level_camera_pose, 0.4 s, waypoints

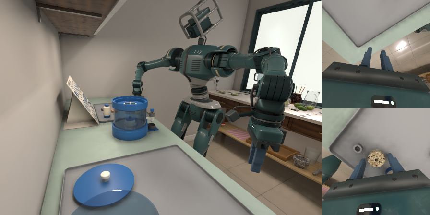R -168 380 1155, 1 100 0, -100 1 -3, 63. L 271 255 368, 0 100 0, 31 0 95, 25. Base. Camera 407, 2 28 96, 100 -6 0
R458595539501600500400501497063 L568564342500600500531500595025 B500500500

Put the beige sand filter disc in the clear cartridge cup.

R458595539501600500400501497023
